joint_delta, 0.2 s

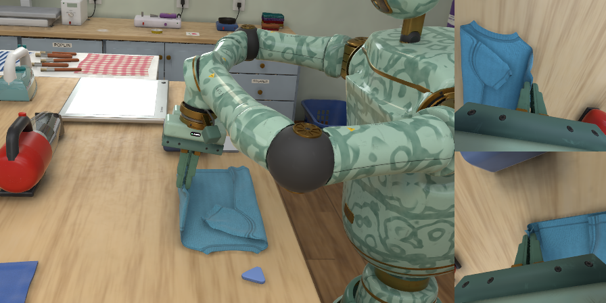R joints 101 38 -95 109 -133 98 -48, 514 -151 920, 21 0 -98, -98 0 -21, 3. L joints 100 25 -82 98 120 -116 21, 527 82 982, 16 0 -99, 99 0 16, 4. Torso joints 271. Base. Camera 564 976 1433, -12 -91 -40, -99 10 6

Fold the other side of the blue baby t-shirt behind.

R499519494561443489555497 L512524489587477509558502 B500500500
